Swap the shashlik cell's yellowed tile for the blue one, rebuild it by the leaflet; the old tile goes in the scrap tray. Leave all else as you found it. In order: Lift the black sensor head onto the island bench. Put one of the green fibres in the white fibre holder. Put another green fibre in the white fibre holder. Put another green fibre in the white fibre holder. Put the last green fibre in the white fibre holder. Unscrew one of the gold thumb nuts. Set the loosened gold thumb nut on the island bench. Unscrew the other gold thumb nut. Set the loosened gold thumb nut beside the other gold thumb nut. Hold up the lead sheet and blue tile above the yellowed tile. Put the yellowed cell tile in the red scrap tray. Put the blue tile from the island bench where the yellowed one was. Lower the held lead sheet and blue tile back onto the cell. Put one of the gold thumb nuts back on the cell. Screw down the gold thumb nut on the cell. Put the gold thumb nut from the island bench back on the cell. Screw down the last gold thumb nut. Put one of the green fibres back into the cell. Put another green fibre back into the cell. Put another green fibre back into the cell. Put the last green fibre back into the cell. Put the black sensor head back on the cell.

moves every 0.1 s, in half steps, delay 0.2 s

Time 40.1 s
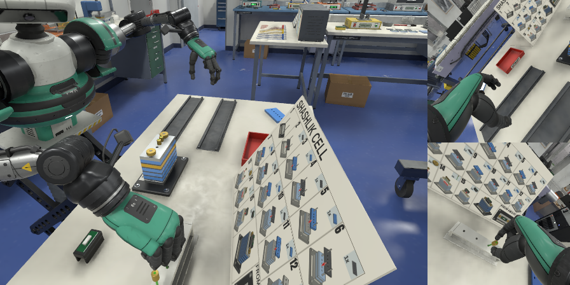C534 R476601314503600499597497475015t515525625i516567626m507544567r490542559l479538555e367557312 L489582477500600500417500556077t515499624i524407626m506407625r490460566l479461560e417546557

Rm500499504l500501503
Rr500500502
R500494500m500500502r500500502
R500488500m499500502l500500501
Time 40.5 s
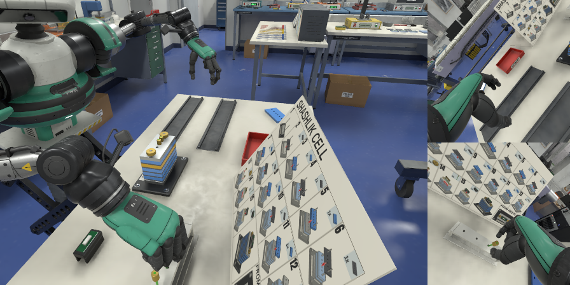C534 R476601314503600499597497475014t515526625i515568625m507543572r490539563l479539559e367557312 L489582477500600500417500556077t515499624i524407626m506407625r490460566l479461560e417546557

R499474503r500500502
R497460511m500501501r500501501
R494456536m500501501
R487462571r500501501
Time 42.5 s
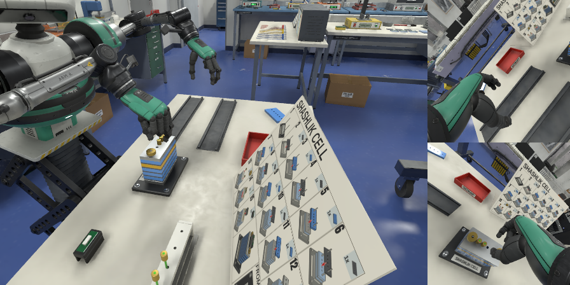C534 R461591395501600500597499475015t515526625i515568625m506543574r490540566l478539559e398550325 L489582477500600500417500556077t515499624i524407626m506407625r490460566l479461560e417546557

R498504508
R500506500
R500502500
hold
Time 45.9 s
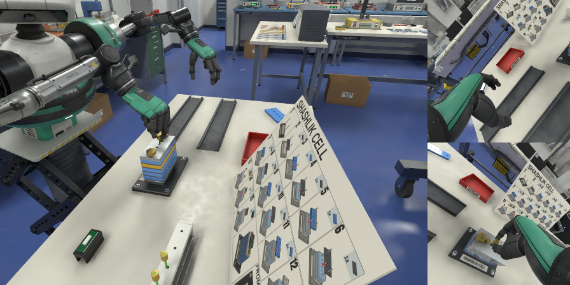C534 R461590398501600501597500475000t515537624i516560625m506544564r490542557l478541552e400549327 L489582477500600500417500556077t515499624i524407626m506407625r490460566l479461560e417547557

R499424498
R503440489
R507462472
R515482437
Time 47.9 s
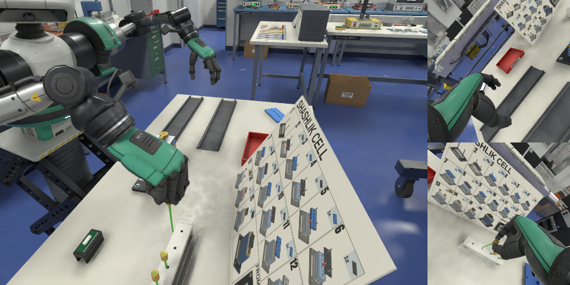C534 R478582325501600501597500475000t515537624i516560625m506545564r490542557l478541552e373554313 L489582477500600500417500556077t515499624i524407626m506407625r490460566l479461560e417546557

R500504500
hold
hold
Rl501499500
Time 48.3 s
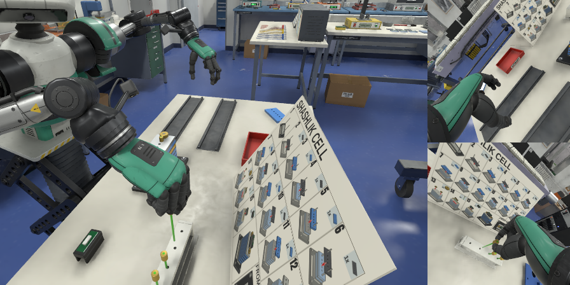C534 R479584324501600500597499475000t515537624i516560625m506545564r490542557l479541552e373554313 L489582477500600500417500556077t515499624i524407626m506407625r490460566l479461560e417546557

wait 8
R498510501
R497522502497500499500
R497524502
R497518502499500498500
R497514499
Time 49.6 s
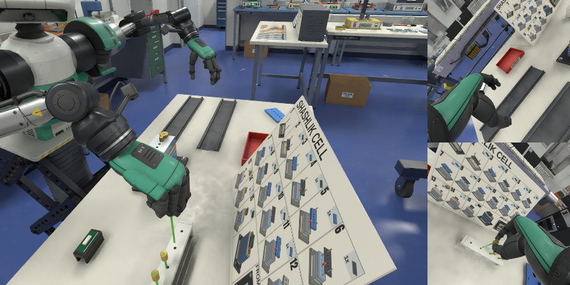C534 R478587325501600499597499475000t515537624i516560625m506545564r490542557l479541552e372555313 L489582477500600500417500556077t515499624i524407626m506407625r490460566l479461560e417546557

R500512500
R500508500
hold
hold
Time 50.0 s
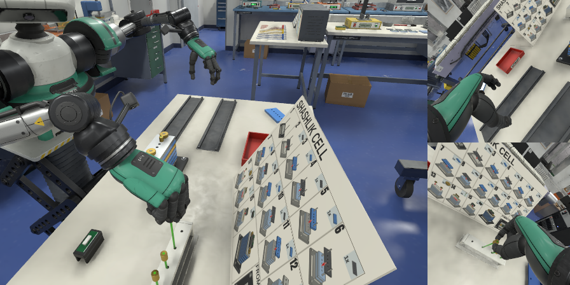C534 R478590324502600499597498475000t515537624i516560625m506545564r490542557l479541552e372556313 L489582477500600500417500556077t515499624i524407626m506407625r490460566l479461560e417546557

hold
R500520500e497498499
R500542500
R500550500
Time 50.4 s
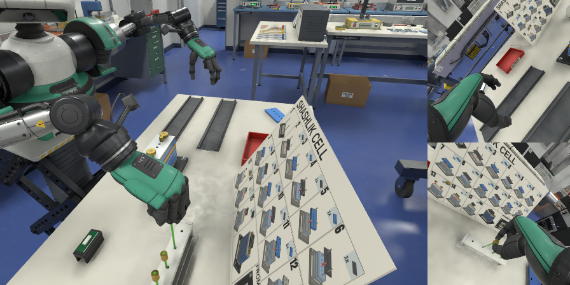C534 R478591324502600499597498475000t515537624i516560625m506545564r490542557l479541552e371556313 L489582477500600500417500556077t515499624i524407626m506407625r490460566l479461560e417546557

R500544500
R498530501
R498516501
R500506500
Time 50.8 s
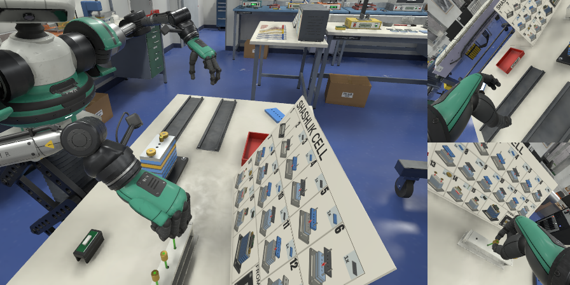C534 R478600325502600499597498475000t515537624i516560625m506545564r490542557l479541552e371558313 L489582477500600500417500556077t515499624i524407626m506407625r490460566l479461560e417546557

hold
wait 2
Rt500503499i500497499
Rt500499500i500499500
Ri500501500
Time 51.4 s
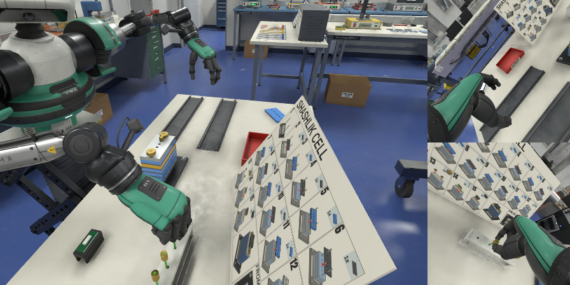C534 R478601324502600499597498475001t515536624i516560625m506545564r490542557l479541552e370559313 L489582477500600500417500556077t515499624i524407626m506407625r490460566l479461560e417546557

Rt500499500i500502500
Rt500498500i500503500
Rt500497500
Rt500491500i499507500m500500502r500500502l500500502
Ri499505500m500499507l500500503
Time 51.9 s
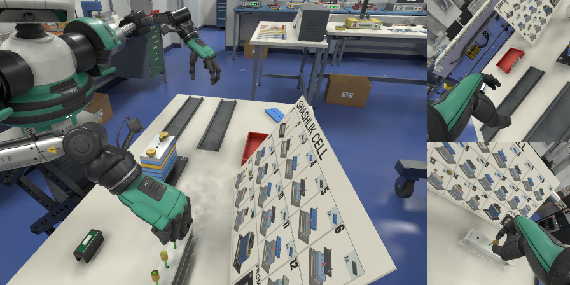C534 R478601324502600499597498475005t515534624i516563625m506545564r490542557l479541552e370559313 L489582477500600500417500556077t515499624i524407626m506407625r490460566l479461560e417546557

Rr500498506l500499503
Rm500501504l500500502
R500494500m500500502r500500503l500500502
R500488500m500500502r500500502
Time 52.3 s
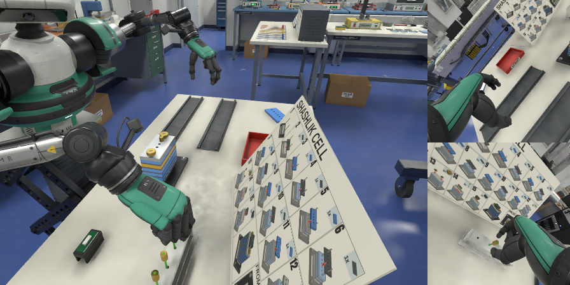C534 R478601324502600499597498475015t515526624i515568625m507544570r490541563l478540556e370559313 L489582477500600500417500556077t515499624i524407626m506407625r490460566l479461560e417546557

R498474504m500500502r500500502l500500502
R497460511m500500502
R492456533r500500502
R485464568m500500502l501500501
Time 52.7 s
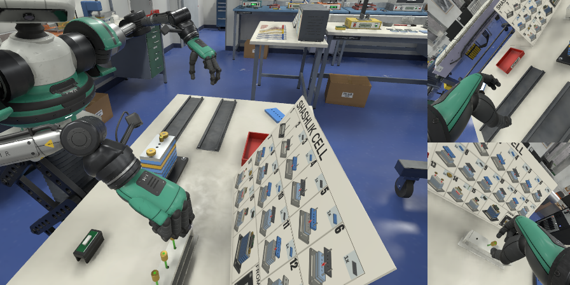C534 R478596325502600499597498475015t515526624i515568625m507544572r490541565l478540558e371557313 L489582477500600500417500556077t515499624i524407626m506407625r490460566l479461560e417546557

R479476593
R478488602e519490505
R478496605l500499501e525490506
R478498605501498502500
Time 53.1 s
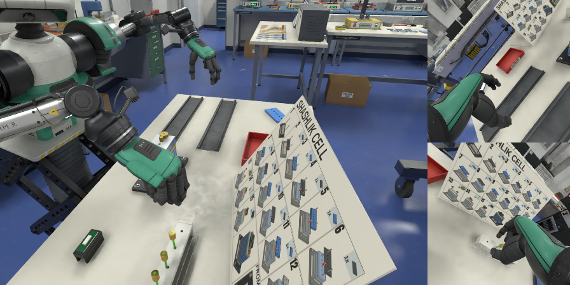C534 R474591342502600499597498475015t515526624i515568625m507544574r490541566l478540559e373556313 L489582477500600500417500556077t515499624i524407626m506407625r490460566l479461560e417546557

R478500605
R477500604501500502500l501500500
R477500604
R478500605e557492524
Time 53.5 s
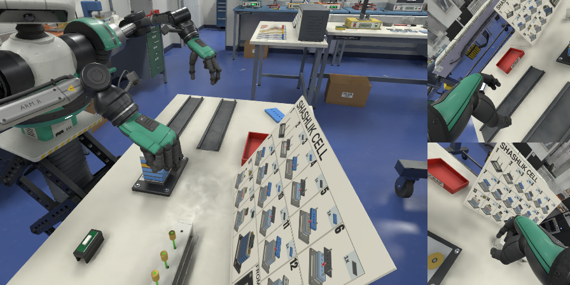C534 R469591367501600499597498476015t515526624i515568625m507544574r490541566l478539559e380555315 L489582477500600500417500556077t515499624i524407626m506407625r490460566l479461560e417546557

R478500602e560490529
R480500597e559490532
R481500587
R483498576501500502500
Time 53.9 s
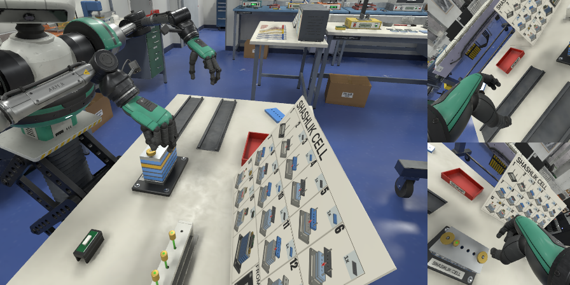C534 R465591386501600500597499476015t515526624i515568625m507544574r490541566l479539559e392554321 L489582477500600500417500556077t515499624i524407626m506407625r490460566l479461560e417546557

R487500562
R489500551
R491502536
R495502519
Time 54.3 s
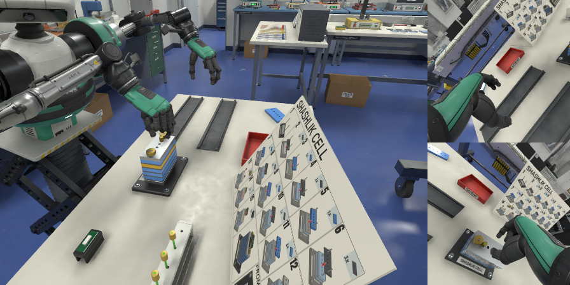C534 R462591399501600500597500475015t515526624i515568625m507544574r490541566l479539559e402553328 L489582477500600500417500556077t515499624i524407626m506407625r490460566l479461560e417546557

R498504508
R499504503
R500504500
hold
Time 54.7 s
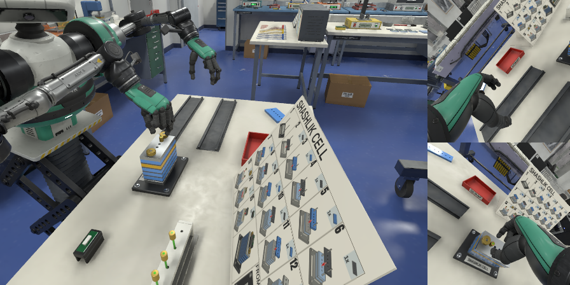C534 R462592402500600500597500475015t515526624i515568625m507544574r490541566l479539559e404553330 L489582477500600500417500556077t515499624i524407626m506407625r490460566l479461560e417546557

hold
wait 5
R500510500t500505500i500495500
R500522500
R499524498t500505500i500495500
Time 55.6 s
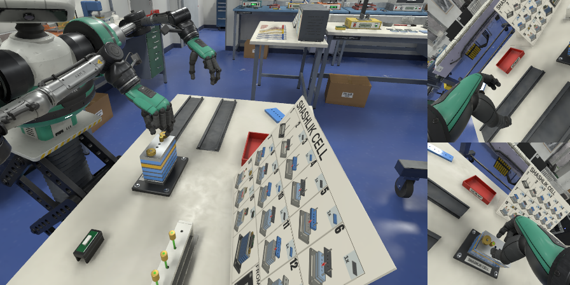C534 R462593402500600500597500476012t515528625i515566625m507544574r490541566l479539559e404554329 L489582477500600500417500556077t515499624i524407626m506407625r490460566l479461560e417546557

R499516498t500505500i501495500
R500508500t500504500i501495500
Rt500505500i501495500
R500500500t500505500i500495500
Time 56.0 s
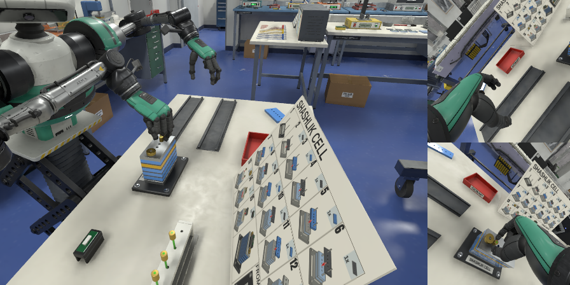C534 R462596402500600500597500476004t515533625i516560626m507544574r490541566l479539559e403556329 L489582477500600500417500556077t515499624i524407626m506407625r490460566l479461560e417546557

Rt500501500i500499500
Rt501505498i501495498m500500499r500500499l500500499
Rt501507497i502493497m500500497r500500497l500500497
Ri501493497
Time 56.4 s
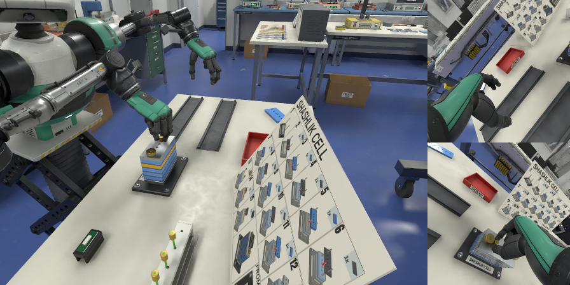C534 R462596402500600500597500476001t515535625i516559626m507544574r490541566l479539559e403556329 L489582477500600500417500556077t515499624i524407626m506407625r490460566l479461560e417546557

Rt501508498i501492498m500500497r500500497
Rt500508498m500500497r500500497l501501498
Rm500500497l501501498
Rm500500497r500500497l501501498
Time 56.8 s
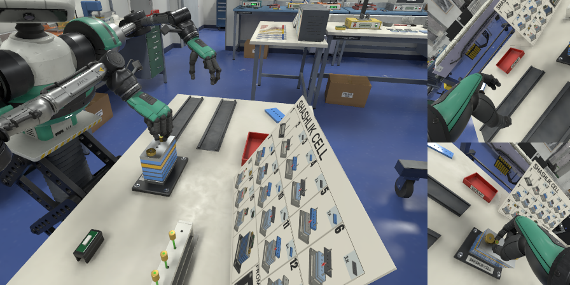C534 R462597402500600500597500476001t515535624i516558626m507544570r490541562l479540556e403556329 L489582477500600500417500556077t515499624i524407626m506407625r490460566l479461560e417546557

Rm500500497l500500498
Rm500500497r500501497l500500498
R500494500
R500486500
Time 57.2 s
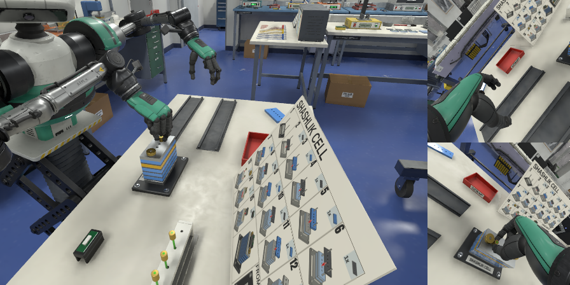C534 R462597402500600500597500476001t515535624i516558626m507544567r490541559l479540553e403556329 L489582477500600500417500556077t515499624i524407626m506407625r490460566l479461560e417546557

R498470501
R498458501e501474502
R500440500
R500428500
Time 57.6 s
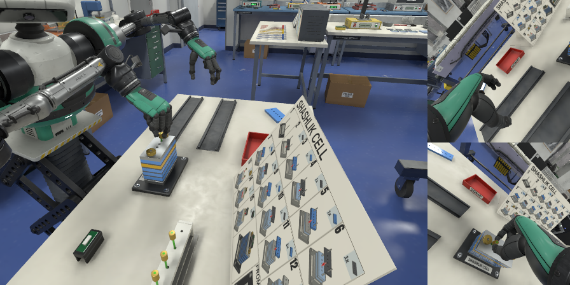C534 R462591402501600500597500475001t515535624i516558626m507544566r490541558l479540553e404553329 L489582477500600500417500556077t515499624i524407626m506407625r490460566l479461560e417546557

R498422501
R501424497
R504440488
R508462474
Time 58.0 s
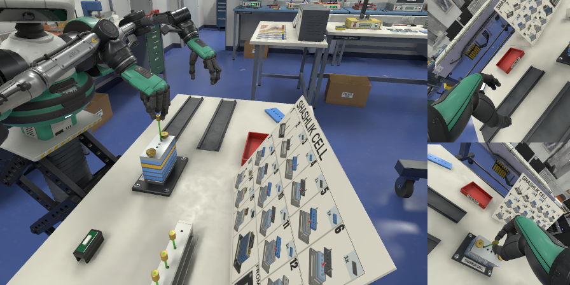C534 R462576402501600500597500476001t515535624i516558626m507544566r490541558l479540553e404546331 L489582477500600500417500556077t515499624i524407626m506407625r490460566l479461560e417546557

R515482441
R525494412t502508498m500500499r500501499l500501499e448506457
R529504395
R528510393
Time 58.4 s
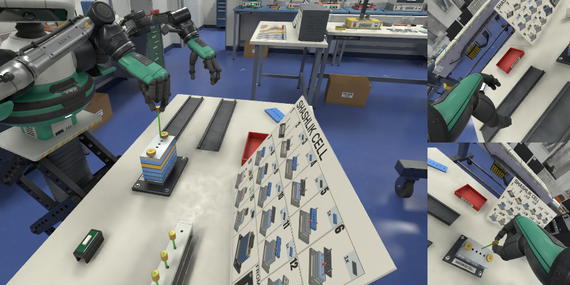C534 R465571391500600500597500476001t515535624i516558626m507544565r490542558l479541552e398546326 L489582477500600500417500556077t515499624i524407626m506407625r490460566l479461560e417546557

R529514395
R529518398
R529520398
R529522398
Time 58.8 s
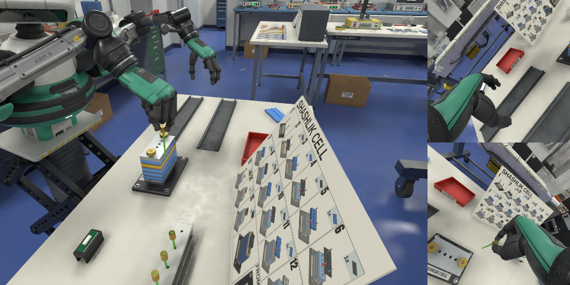C534 R471573369500600500597500476001t515536624i516558626m507544565r490542557l478541552e387550318 L489582477500600500417500556077t515499624i524407626m506407625r490460566l479461560e417546557

R528520401
R527520406e472508489
R524516417e479504492
R520514429
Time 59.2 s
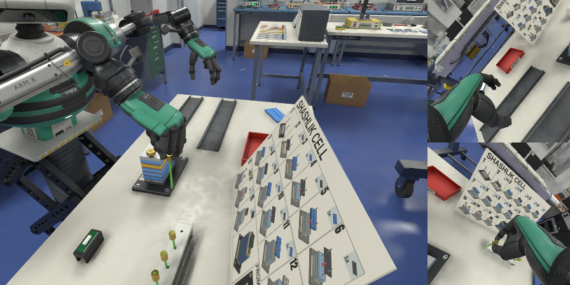C534 R477578348500600500597500476001t515536624i516558626m507544565r490542557l478541552e380553315 L489582477500600500417500556077t515499624i524407626m506407625r490460566l479461560e417546557

R515516444
R512518458
R508518474
R503514489500500500500
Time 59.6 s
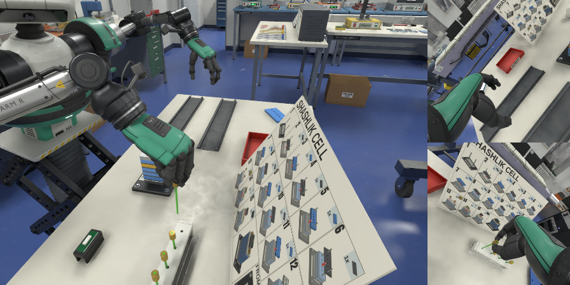C534 R481582335500600500597500476001t515536624i516558626m507544565r490542557l478541552e378555315 L489582477500600500417500556077t515499624i524407626m506407625r490460566l479461560e417546557

R501508497
hold
hold
hold
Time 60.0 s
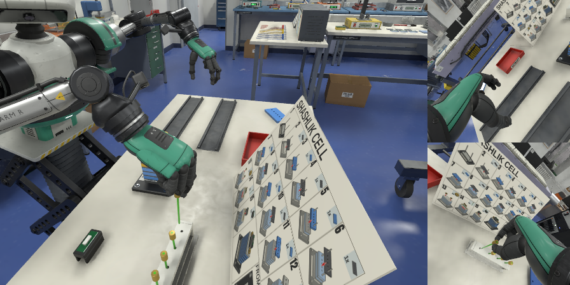C534 R481584334500600500597500476001t515536624i516558626m507544565r490542557l478541552e378555315 L489582477500600500417500556077t515499624i524407626m506407625r490460566l479461560e417546557

R498500501t501507498l501499501
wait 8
R500510500498500497500
R500522500496500493500
R497524499
R497518499500500496500
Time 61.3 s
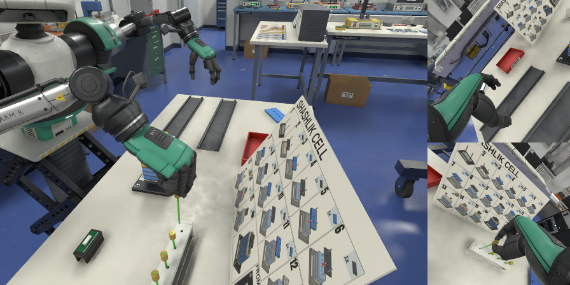C534 R481585334502600499597498476001t515535624i516558626m507544565r490542557l479540552e377556314 L489582477500600500417500556077t515499624i524407626m506407625r490460566l479461560e417546557

R500514500
R500512500
R500508500
hold
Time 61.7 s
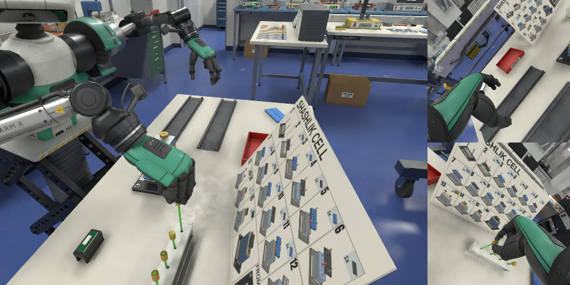C534 R481589334505600498597495476001t515535624i516558626m507544565r490542557l479540552e375558314 L489582477500600500417500556077t515499624i524407626m506407625r490460566l479461560e417546557

hold
hold
R498522501
R498542501
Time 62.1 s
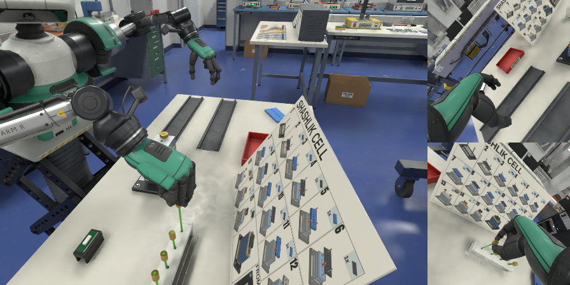C534 R481590334504600498597495476001t515535624i516558626m507544565r490542557l479540552e375558314 L489582477500600500417500556077t515499624i524407626m506407625r490460566l479461560e417546557

R500552500
R500544500
R500530500500500500500
R500516500
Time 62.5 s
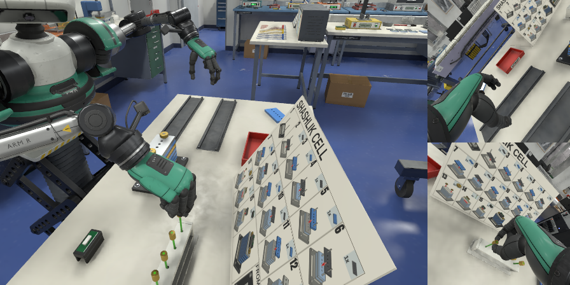C534 R481599334504600498597495476001t515535624i516558626m507544565r490542557l479540552e374561314 L489582477500600500417500556077t515499624i524407626m506407625r490460566l479461560e417546557

hold
hold
hold
Rt501506499i501495499l500499501
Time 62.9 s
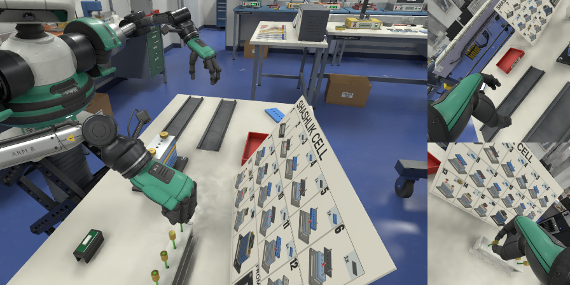C534 R481601334504600498597496476001t515535625i516558626m507544565r490542557l479540553e374562314 L489582477500600500417500556077t515499624i524407626m506407625r490460566l479461560e417546557

Rt500494502i500509502m500496509
Rt500479503i502527503m498507538r500500502l500499502
Rt499463501i503534501m496540557r500497504l500500503
Rt500462497i505534497m500562547r500498506l500499503
Rt500471496i506523496m501554522r500500504l501499503
Ri504514497m503528503r500500504l501499503
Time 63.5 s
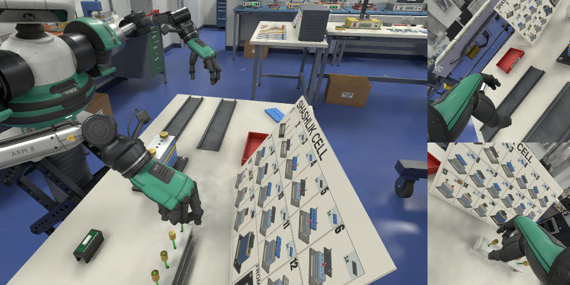C534 R481601334504600498597496476066t515503627i519592628m504576622r490540561l478539556e374562314 L489582477500600500417500556077t515499624i524407626m506407625r490460566l479461560e417546557

Rm501510499
Rr500500502
Ri501499501m500500499r500500501l500501501
R498484501t500506501i500491501m500493500
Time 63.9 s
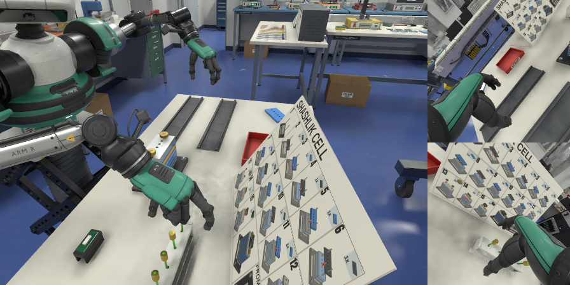C534 R481601334504600498597496476096t515488623i523606624m506605625r490540565l479538559e374562314 L489582477500600500417500556077t515499624i524407626m506407625r490460566l479461560e417546557

R498462501t500511501i500485501m500487500e502482499
R495450510500510500500t500513501m500487501e507476500
R489454523500524500500t500513500i500490499m500487500
R484470536500534500500t500513500i500489500m500488500
